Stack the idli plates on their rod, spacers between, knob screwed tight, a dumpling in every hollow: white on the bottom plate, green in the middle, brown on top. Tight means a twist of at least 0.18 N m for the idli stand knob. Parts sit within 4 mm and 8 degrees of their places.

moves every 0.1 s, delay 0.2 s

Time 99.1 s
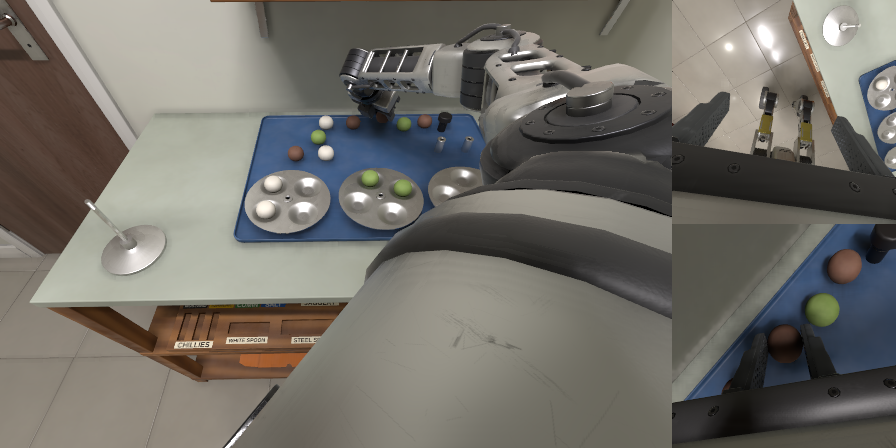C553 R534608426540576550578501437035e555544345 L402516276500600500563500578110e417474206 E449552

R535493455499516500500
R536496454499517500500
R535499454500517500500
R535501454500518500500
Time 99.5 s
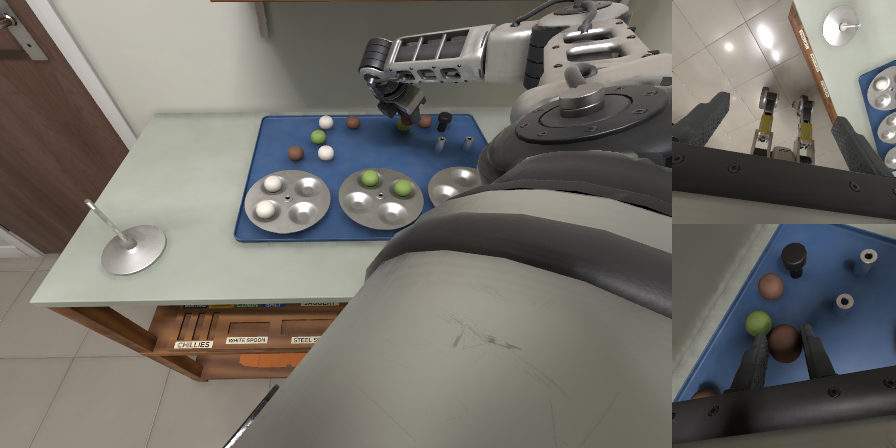C553 R548601409549577541563501422034e570536340 L402516276500600500563500578110e417474206 E449552

R535502454499518500500
R535504455499518499497
R532506458499518500500
R528508463499518500500
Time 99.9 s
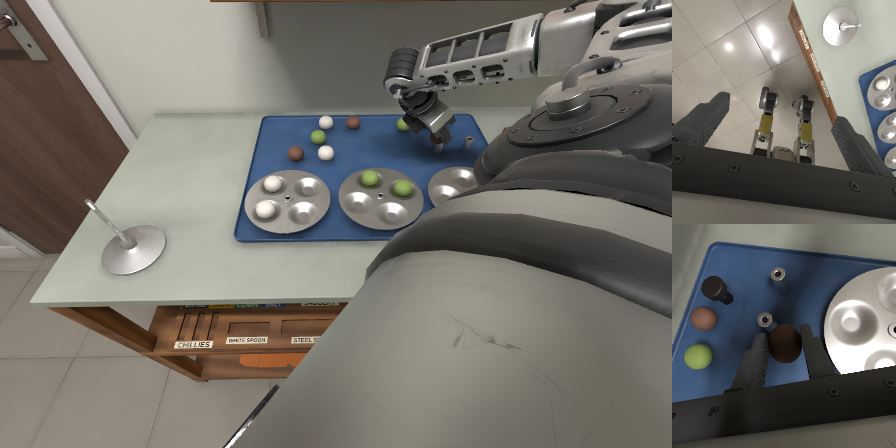C553 R563601390558577527541501409034e580528333 L402516276500600500563500578110e417474206 E449552

R519509474500515500500
R510509485500510500500
R504506494499505500500
hold
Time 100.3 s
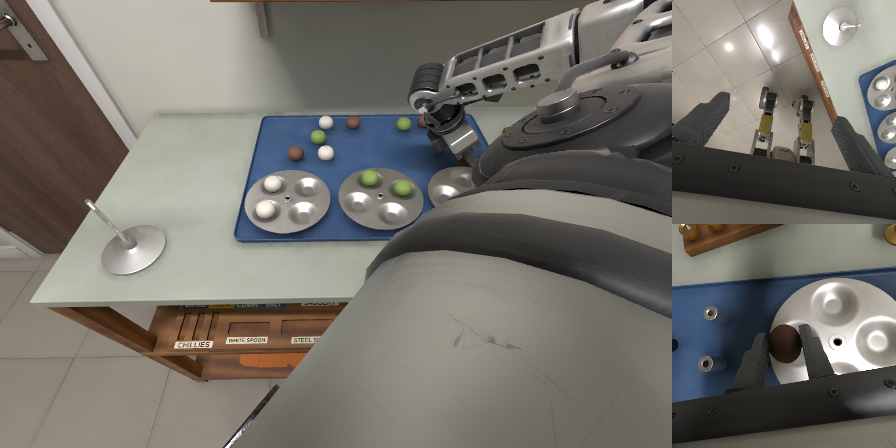C552 R574604374563577512518501402033e585522329 L402516276500600500563500578110e417474206 E449552

hold
hold
R500508501
R500516501
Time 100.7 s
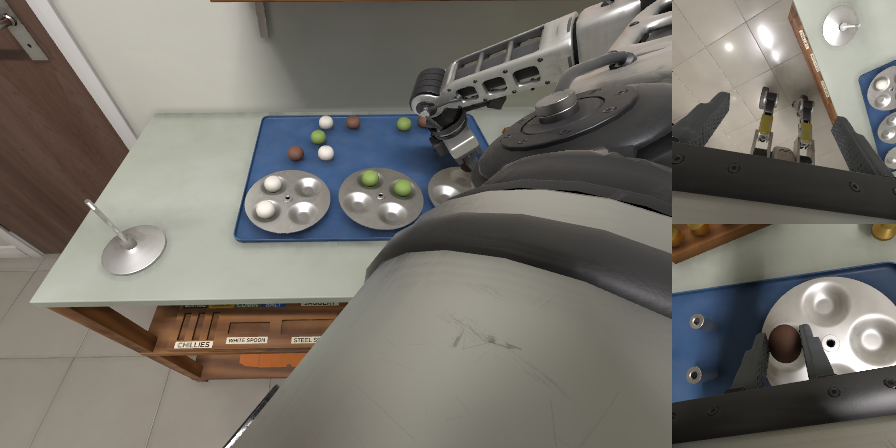C553 R575606373563577509513500401033e585522329 L402516276500600500563500578110e417474206 E449552

R500517501
R500514501
R500509500
R500506500500500500519
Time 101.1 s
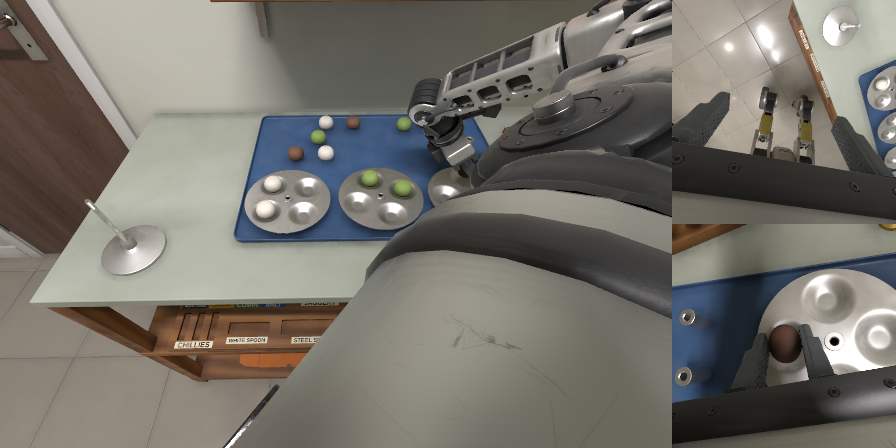C553 R575611373563577509513500401033e583525330 L402516276500600500563500578110e417474206 E449552

hold
hold
hold
hold
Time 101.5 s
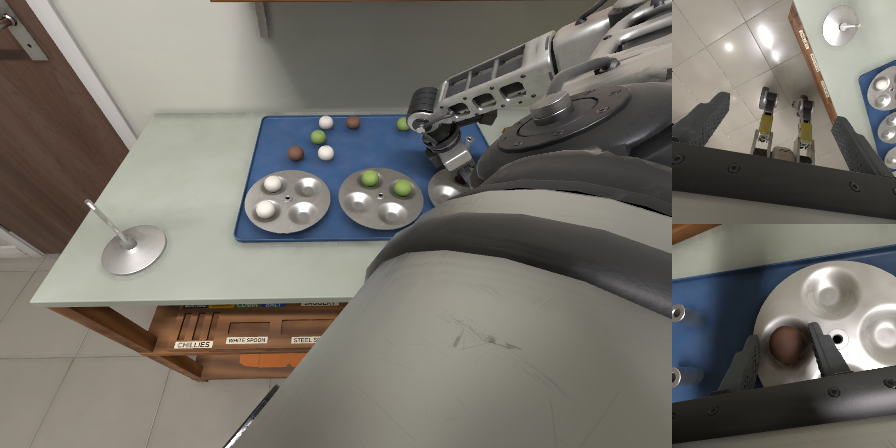C553 R575614373564577509513500401052e582526332 L402516276500600500563500578110e417474206 E449552

hold
R499490503
R496480508500499500500
R489476521500495501500
R483478534500492502500
R479485543500489503500
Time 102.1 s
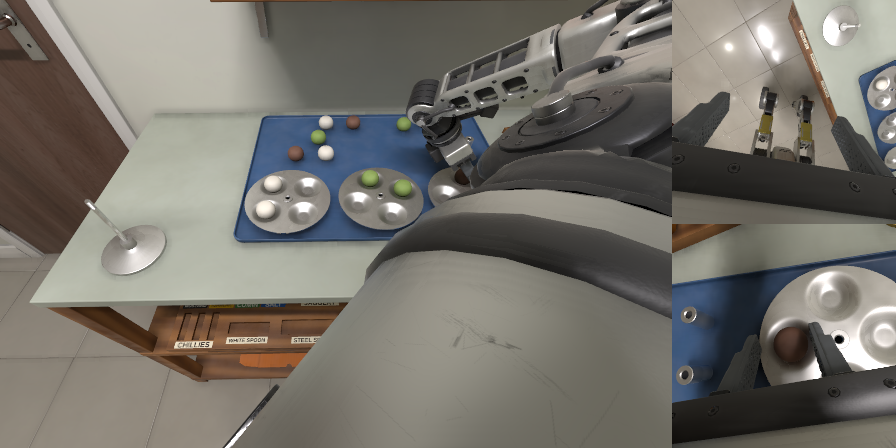C553 R574610375563577509514500401052e583525331 L402516276500600500563500578110e417474206 E449552

R477493547499488503500
R476498548499488503500
R475500548499488503500
R475502549500487503500e473517516
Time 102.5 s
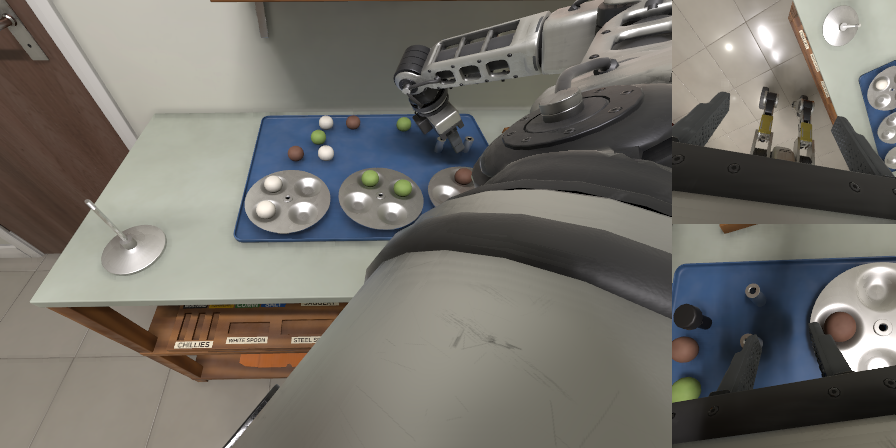C552 R566603392558579517528500404052e579529335 L402516276500600500563500578110e417474206 E449552

R476504548500486503500
R476505547499486503500
R478508543498486503500
R483510532499488502500
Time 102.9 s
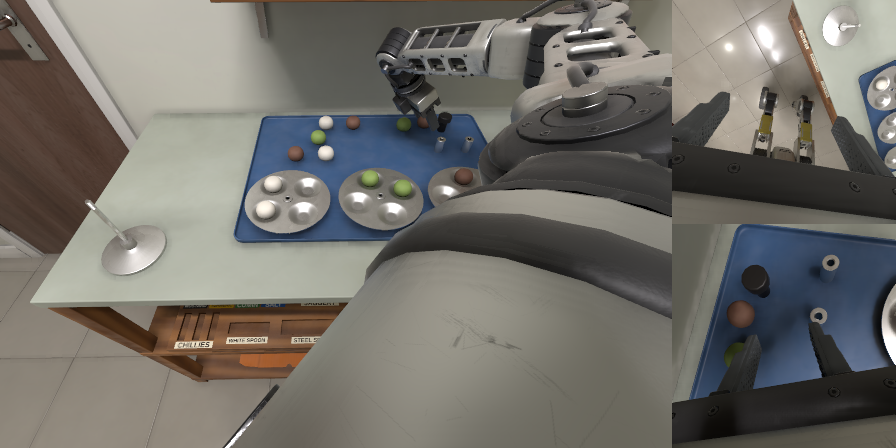C553 R555604413550582526546500411052e567537341 L402516276500600500563500578110e417474206 E449552

R490511519500491502500
R496507509
R499503503501498500500
hold
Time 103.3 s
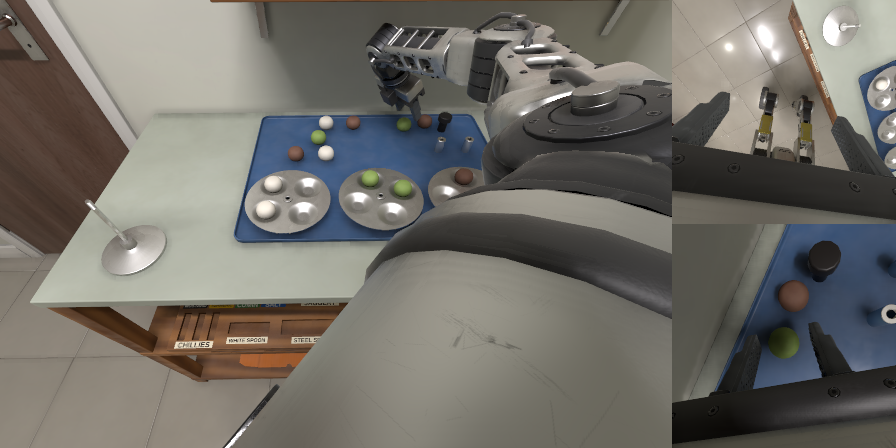C553 R548608426543585532560500420052e554543345 L402516276500600500563500578110e417474206 E449552

hold
R500508500500501500497
R500517500
R499518500499500500497
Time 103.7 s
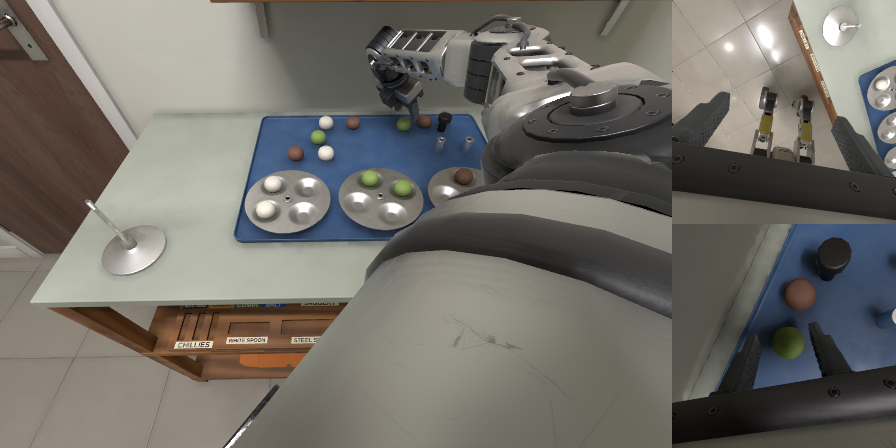C553 R548608427542585533562500421052e554543346 L402516276500600500563500578110e417474206 E449552

R500514500
R500509500500500500497
R501505500
R500502500
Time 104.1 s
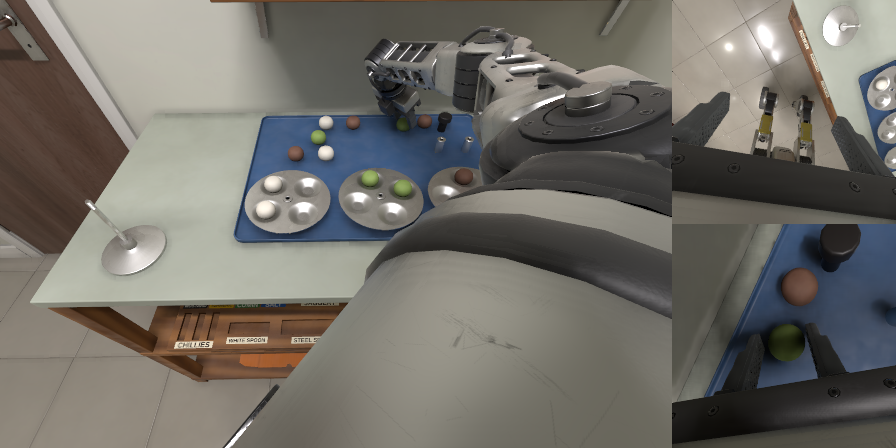C553 R548615427542585532561500421046e550547346 L402516276500600500563500578110e417474206 E449552

hold
R500500500500500500497
hold
R500500500500500500497
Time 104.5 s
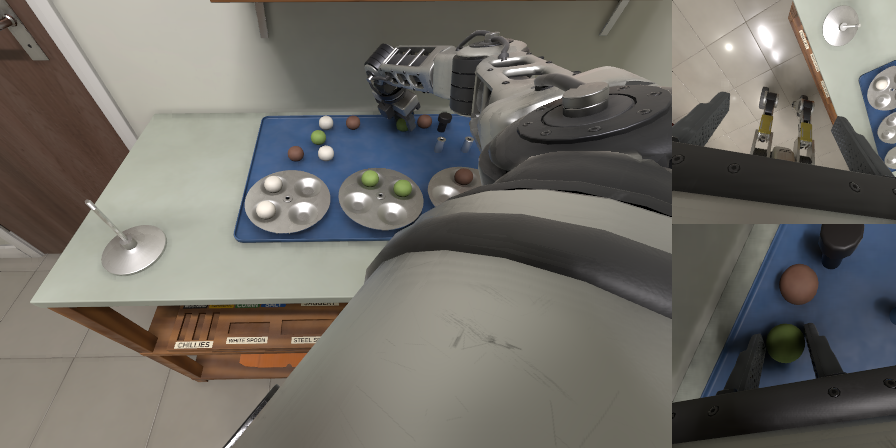C553 R548617427542585532561500421043e550547346 L402516276500600500563500578110e417474206 E449552

hold
hold
R500500500500500500497
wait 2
R499489497500500500497
R496478493
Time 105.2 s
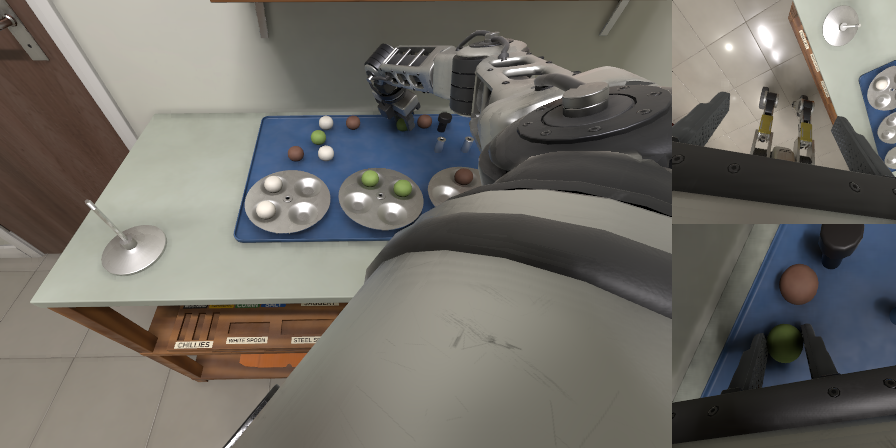C553 R548617427542585532561500421037e550547346 L402516276500600500563500578110e417474206 E449552

R491472482500499501500
R485473470500497501500
R482478461500496500497
R479486456500496500500
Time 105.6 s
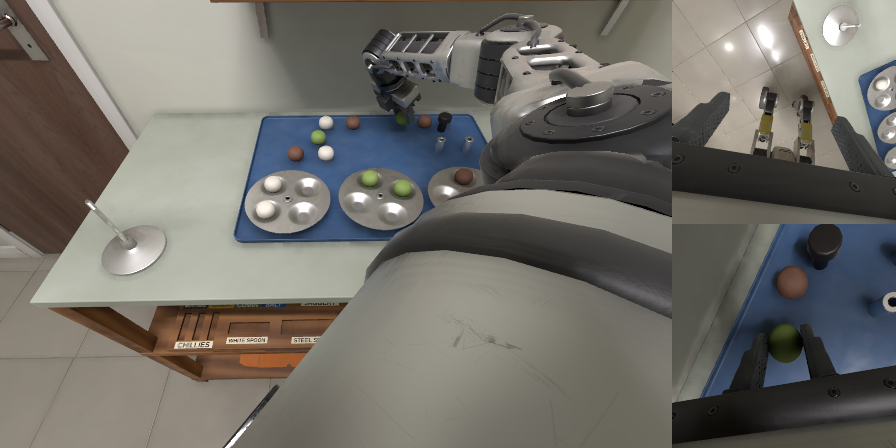C553 R545607422541585533562500422035e557543345 L402516276500600500563500578110e417474206 E449552

R478492453499496500500
R478495453499496500500
R477498453499496500500
R477499452499496500500
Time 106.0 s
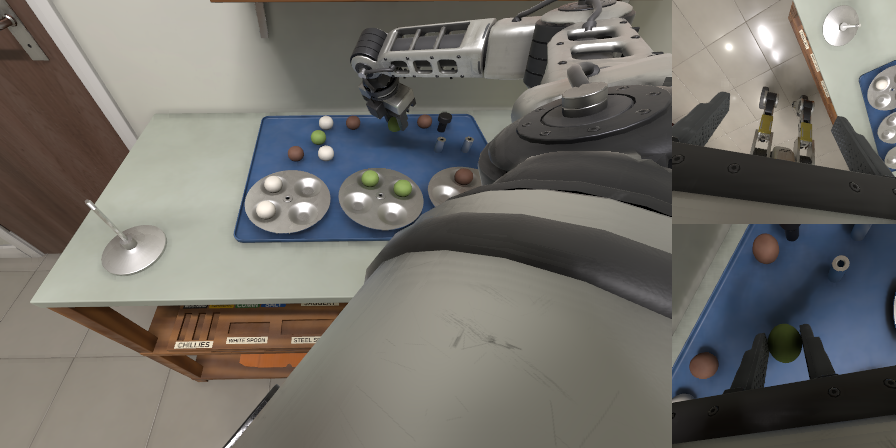C553 R536601403539585536567501426034e569536341 L402516276500600500563500578110e417474206 E449552

R477500453500496500500
R477502453500496500497
R477503452499496500500
R477504453499495500500
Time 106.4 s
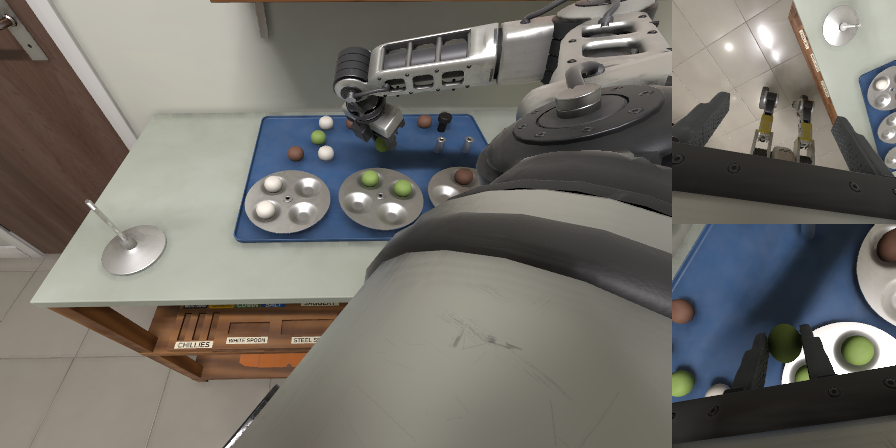C553 R526601382537585539572501430034e572534339 L402516276500600500563500578110e417474206 E449552

R477506455499495500500
R479508458499495500500e485510507
R484510468499496500500e487509506
R490511480500496500500e489507504
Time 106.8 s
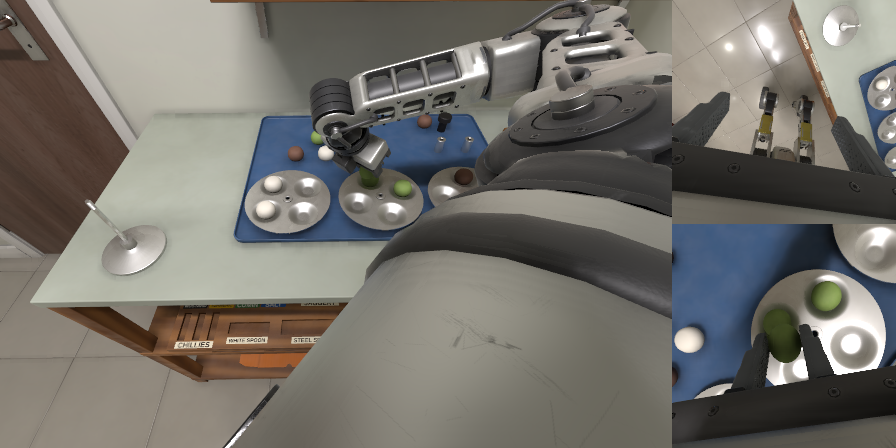C553 R517603362534585541577500436033e569537340 L402516276500600500563500578110e417474206 E449552

R496508490
R498503497
hold
hold
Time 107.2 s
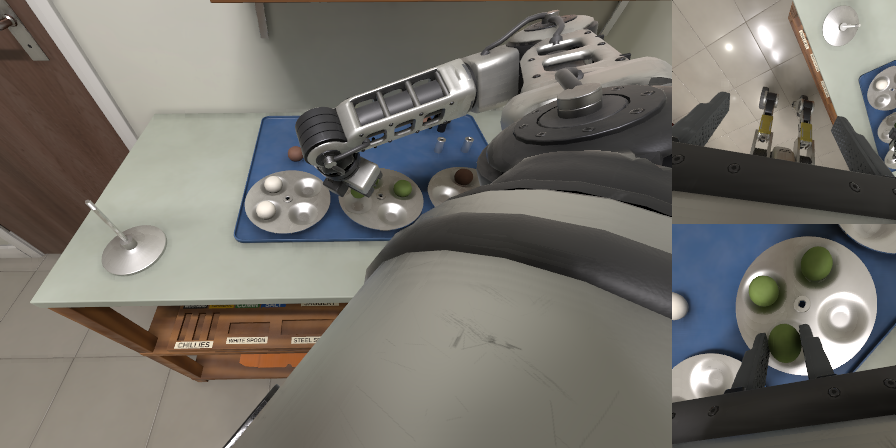C553 R513606355532585542580500439033e564540342 L402516276500600500563500578110e417474206 E449552

R500508501
R500516501
R499517500
R500513500
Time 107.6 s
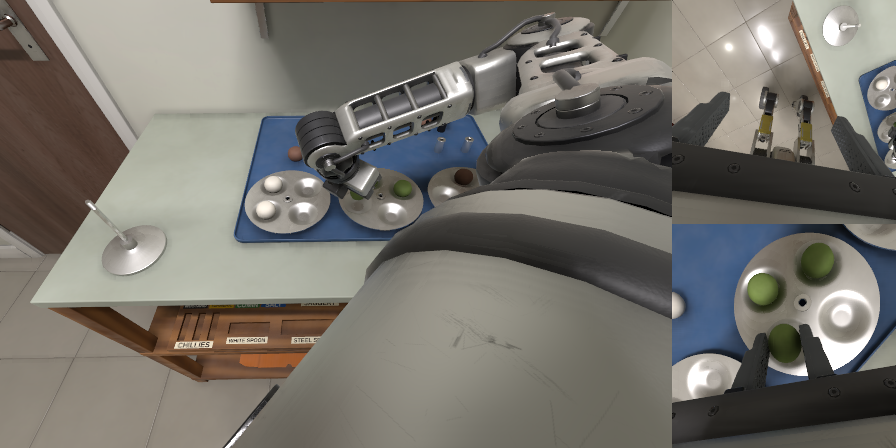C552 R513609355532585542579500439033e564541342 L402516276500600500563500578110e417474206 E449552

R500509500
R500506500500500500519
hold
hold
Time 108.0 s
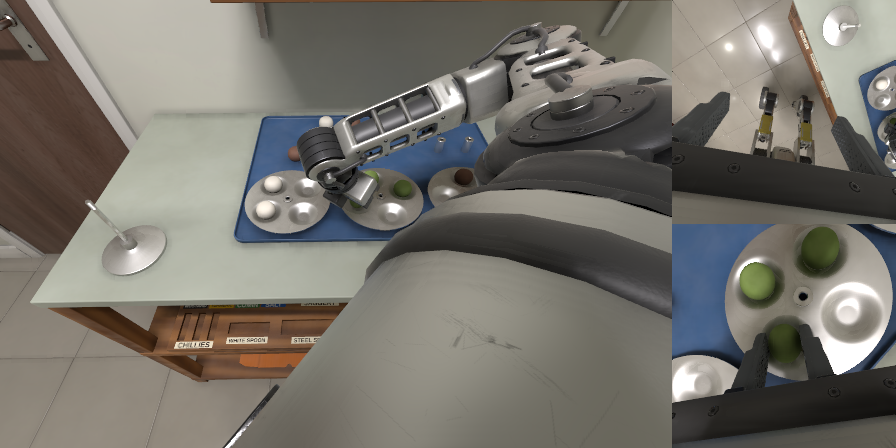C553 R513614355532585542579500439035e562543342 L402516276500600500563500578110e417474206 E449552

hold
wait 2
R498489503
R496478509499499500500
R490476523496494502500
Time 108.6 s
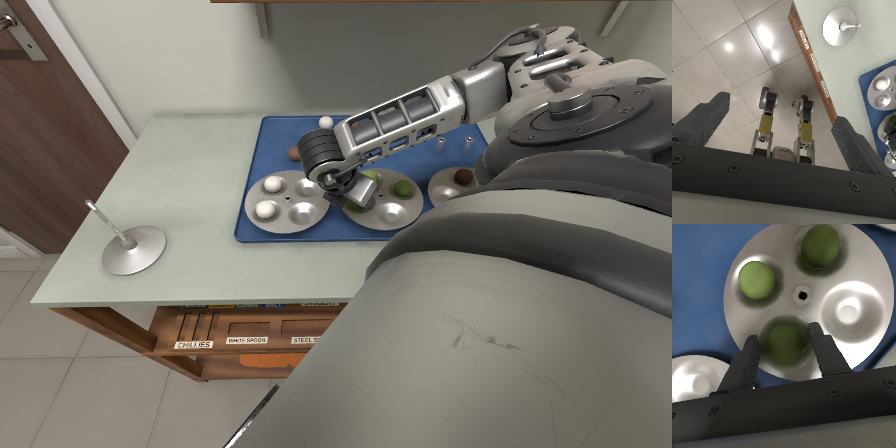C553 R513614355532585542579500439052e562544342 L402516276500600500563500578110e417474206 E449552

R483480537493488505500
R479488546492485506500
R478495548491484505500
R478501547490484504500
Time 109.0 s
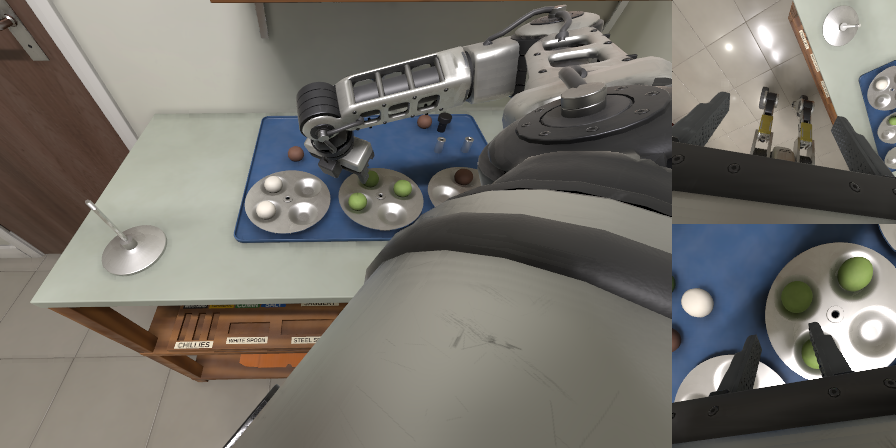C553 R507605367523589539586500449052e564539342 L402516276500600500563500578110e417474206 E449552

R478504545490484504500
R481507540491484504500
R483508534491485503500
R489510523493488502500
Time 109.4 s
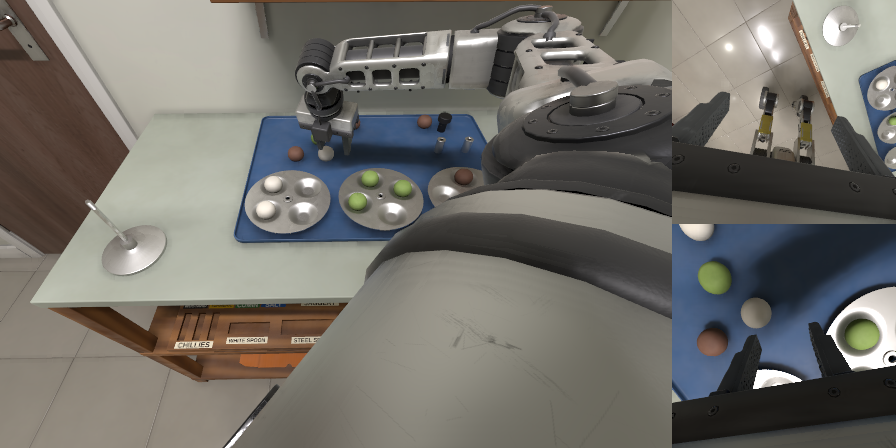C553 R498605387510595529596499471052e560540344 L402516276500600500563500578110e417474206 E449552

R493509513495491502500
R497506505498495501500
hold
R500501500
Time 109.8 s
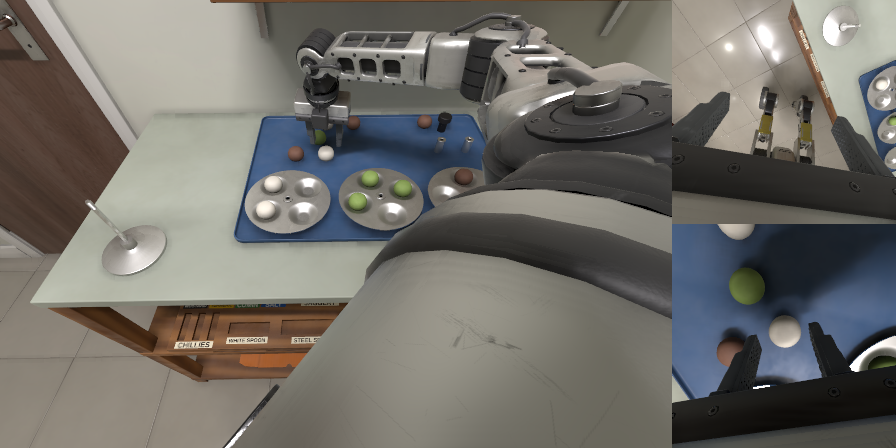C553 R494609396503598520599500486052e553543346 L402516276500600500563500578110e417474206 E449552

hold
R501502500500500500497
R501509500
R501516500
R500518499500500499497
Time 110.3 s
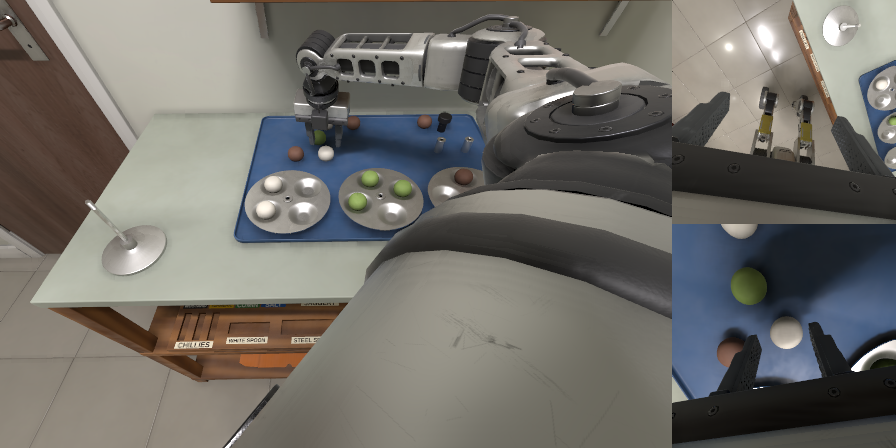C553 R494609396502598521599500487051e552543346 L402516276500600500563500578110e417474206 E449552

R500514499
R500509500500500500497
R500505500
R500502500
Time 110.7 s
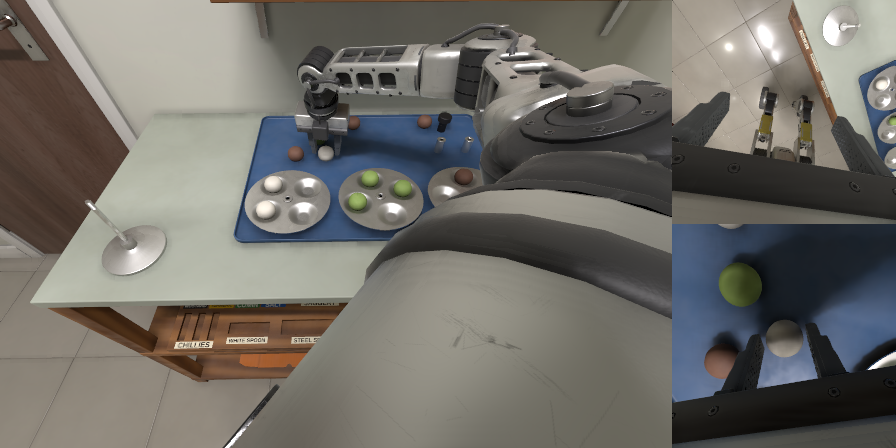C553 R494616395503598521599499487046e551546346 L402516276500600500563500578110e417474206 E449552

hold
R500500500500500500497
hold
R500500500500500500497
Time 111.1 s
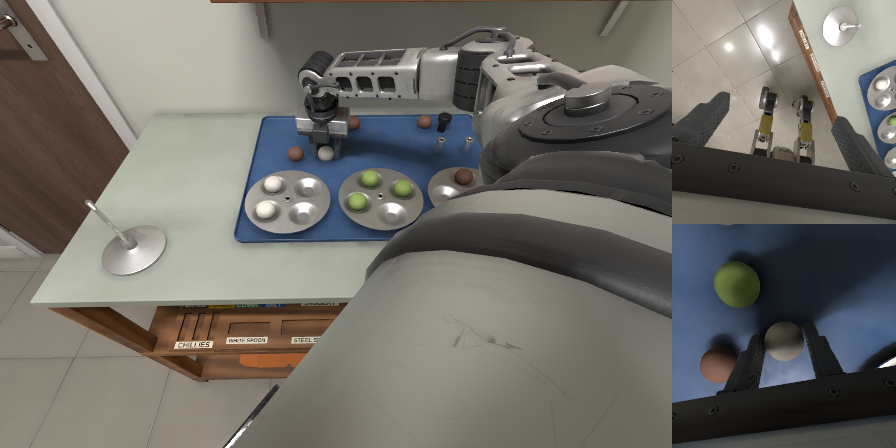C553 R494617396503598521599500487043e551546346 L402516276500600500563500578110e417474206 E449552

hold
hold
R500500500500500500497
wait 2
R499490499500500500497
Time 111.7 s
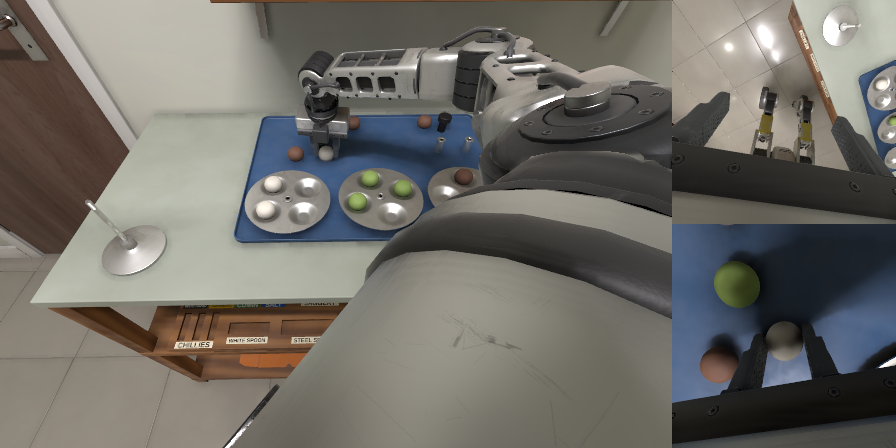C553 R494617396503598520599500487037e551546346 L402516276500600500563500578110e417474206 E449552

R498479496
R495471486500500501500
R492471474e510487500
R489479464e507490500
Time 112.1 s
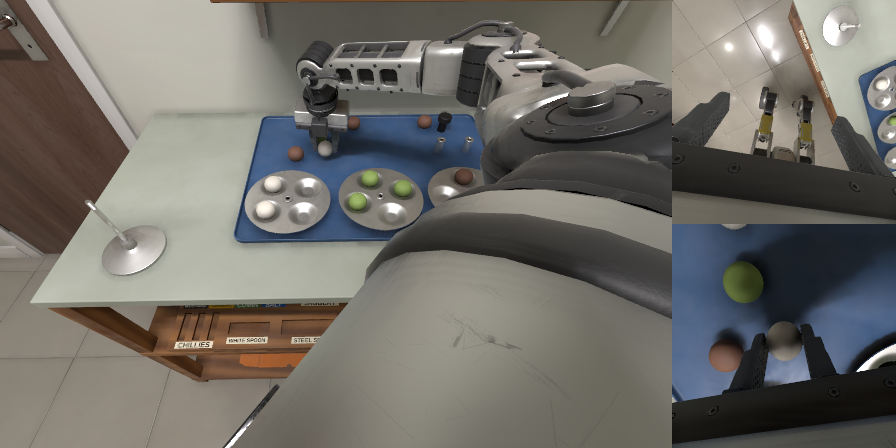C553 R493612394503598521599500487036e552545346 L402516276500600500563500578110e417474206 E449552

R486490458
R485498457500500500507
R487503459
R490508468
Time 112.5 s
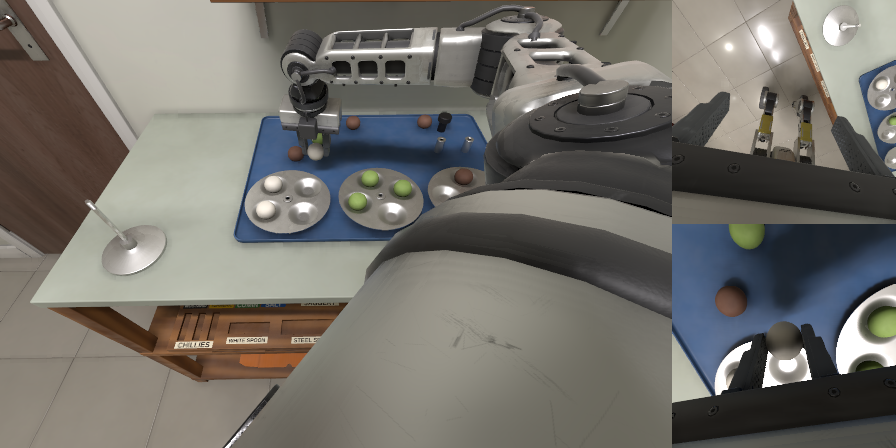C553 R488604378502598521599500487036e555541346 L402516276500600500563500578110e417474206 E449552

R493510479499500500507
R496507490
hold
hold
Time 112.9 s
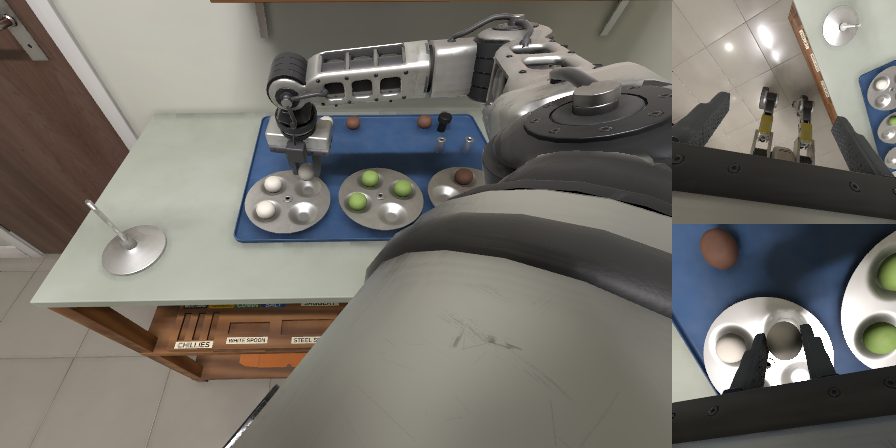C553 R484607366502598521599500487035e554543346 L402516276500600500563500578110e417474206 E449552

R500500501500500500507
hold
R500500500
hold
hold
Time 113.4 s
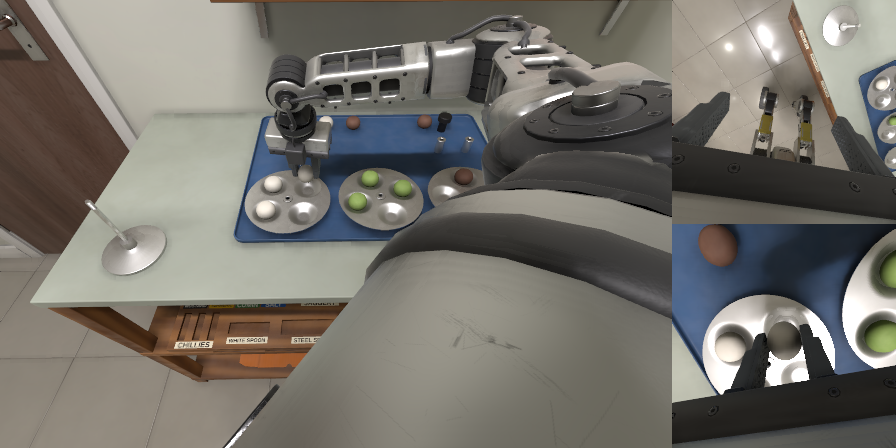C553 R484607366502598520599500487033e554543346 L402516276500600500563500578110e417474206 E449552

hold
R501508500500500499500
R501515500
R500517500
R500513500
R500509500
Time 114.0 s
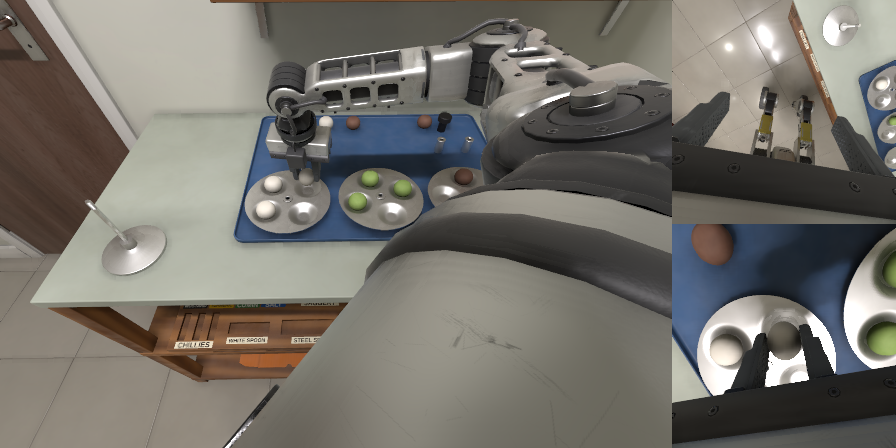C553 R484611366503598520599500487033e553544346 L402516276500600500563500578110e417474206 E449552

R500506500500500500519
hold
hold
hold
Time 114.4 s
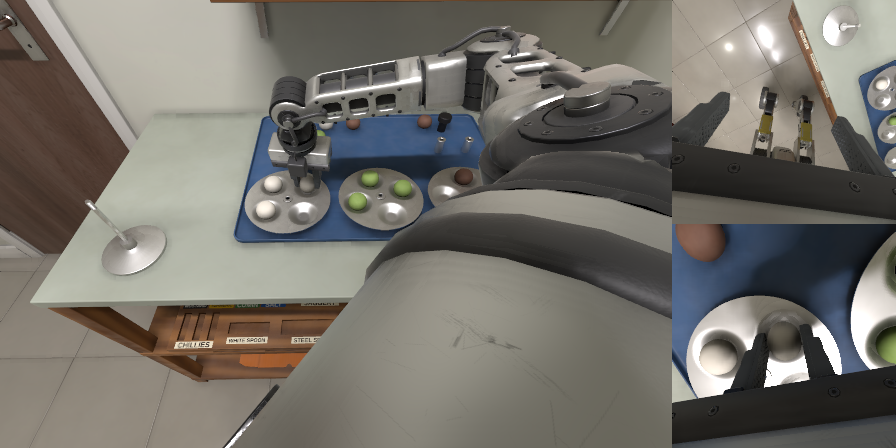C553 R484615366503598520599500487047e553546345 L402516276500600500563500578110e417474206 E449552

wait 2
R500489504
R501479511501499500500
R504476526504495500500
R507479542506491499500
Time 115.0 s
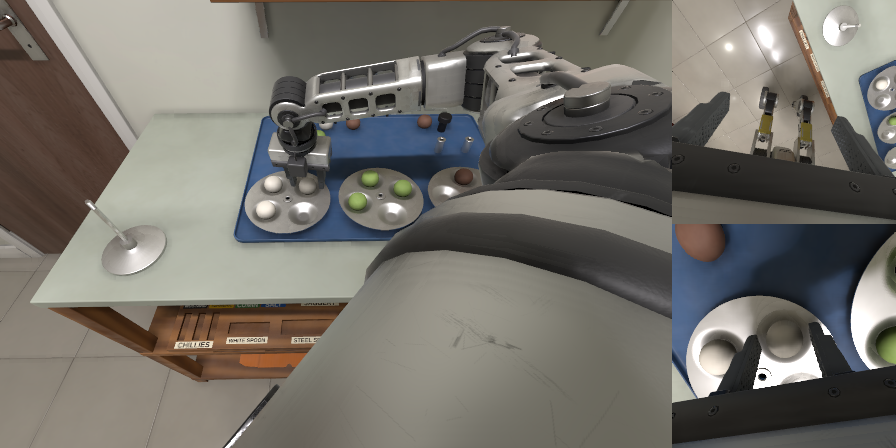C553 R484614366503598520599500487052e553545345 L402516276500600500563500578110e417474206 E449552

R508485552507489500500
R508492555508488500500
R508497557508488500500
R507499557509488501500
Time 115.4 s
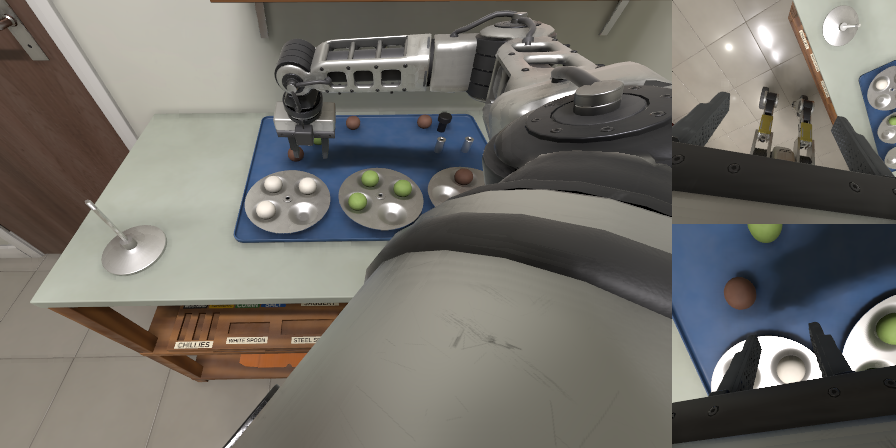C553 R487605383501596528600500498052e554542346 L402516276500600500563500578110e417474206 E449552

R507501556509487501500e494499502
R507503555509487501500
R506505554509487502500
R505508549509487503500
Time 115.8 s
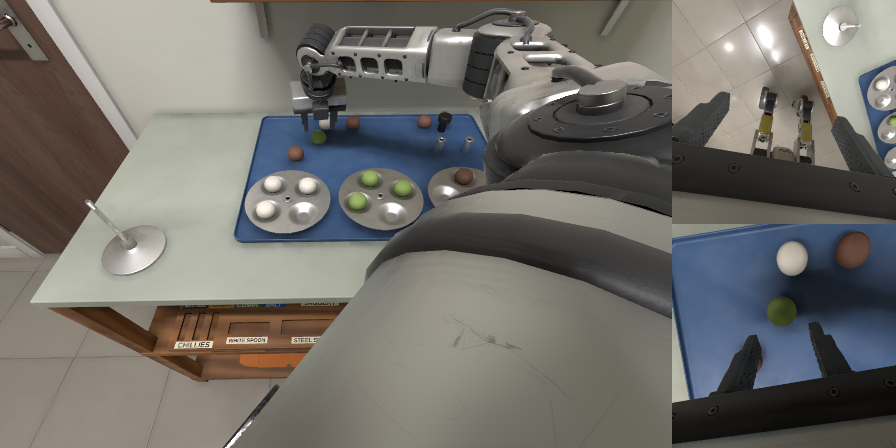C553 R490604407494592539599500517052e553542346 L402516276500600500563500578110e417474206 E449552

R503510535508489503500
R502510520506492502500
R500506509503495501500
hold
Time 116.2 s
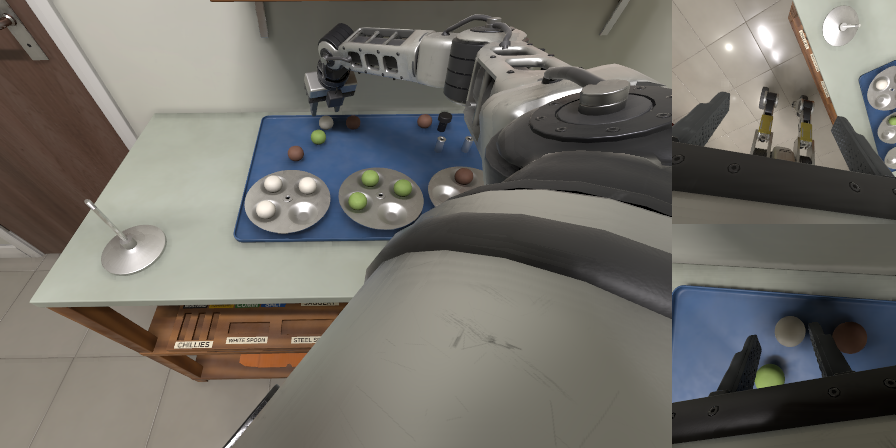C553 R492607427483586547594500534052e547544347 L402516276500600500563500578110e417474206 E449552

hold
R500501499
hold
hold
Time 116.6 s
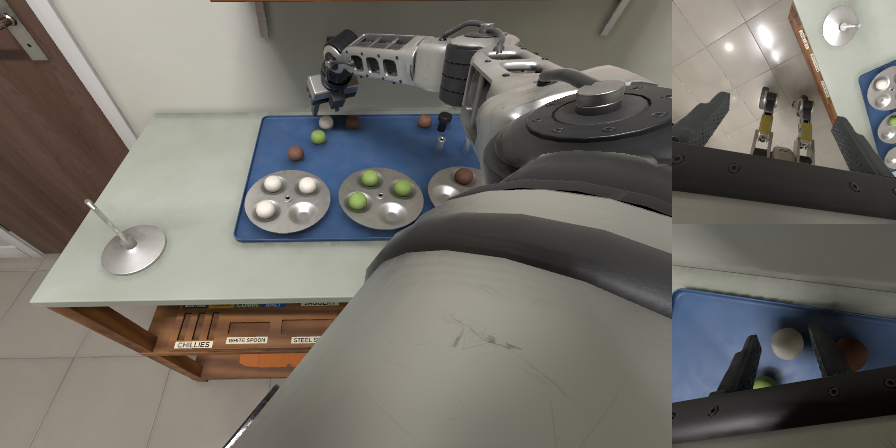C553 R492608429480585549592500538052e546545347 L402516276500600500563500578110e417474206 E449552

hold
R499501499
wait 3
R500508500500500501497
R500516500
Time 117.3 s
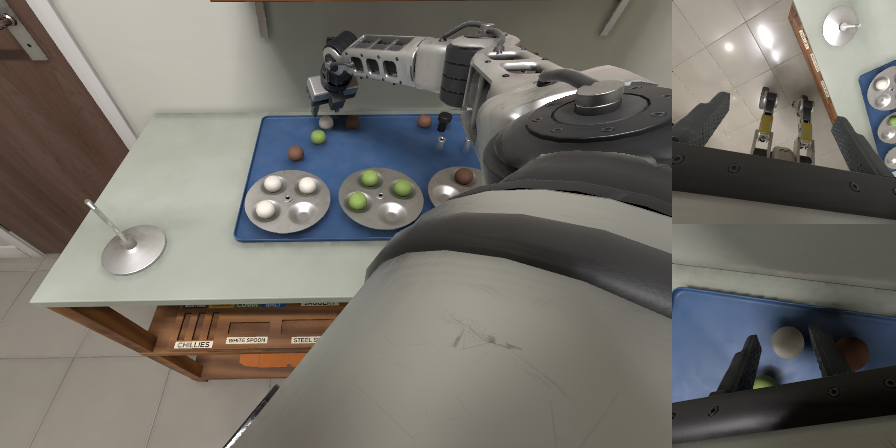C553 R492608429480585549592500538052e547545347 L402516276500600500563500578110e417474206 E449552

R499517500
R500514500501500500497
R500509500
R500505500500500500497
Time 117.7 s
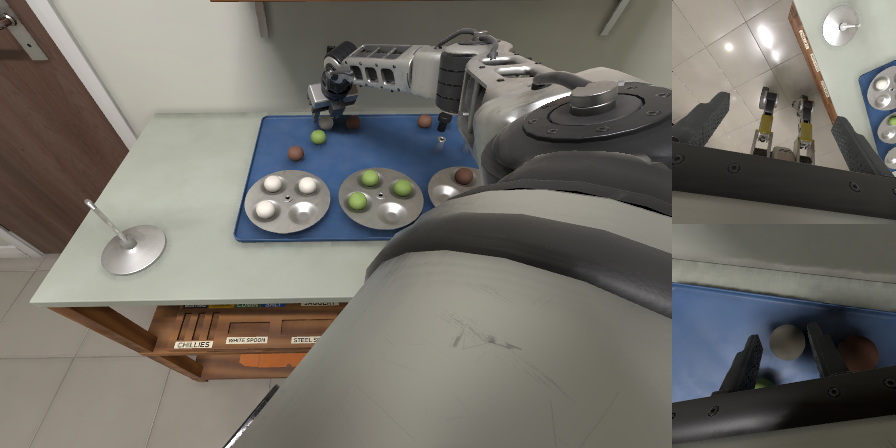C553 R492614429479585549592501538049e545548347 L402516276500600500563500578110e417474206 E449552

hold
hold
R501500500500500500497
hold
